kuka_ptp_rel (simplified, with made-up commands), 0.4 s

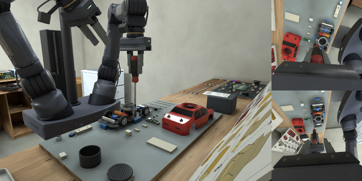R joints 20 10 31 80 16 87 -79, 425 -136 323, 1 67 -74, -100 1 0, 48. L joints -48 32 -18 75 -7 85 132, 446 7 218, 0 0 -100, -99 -16 0, 29. Torso joints 405. Base. Camera 882 -495 298, -64 74 -23, 76 65 -1

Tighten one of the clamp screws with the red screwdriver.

R: PTP_REL {A1 -0.02, A2 0.07, A3 0.00, A4 -0.06, A5 -0.04, A6 0.01, A7 0.03}
L: PTP_REL {A1 1.11, A2 -0.03, A3 1.47, A4 0.60, A5 -0.57, A6 -0.76, A7 -6.06}
L: GRIP(0.0)
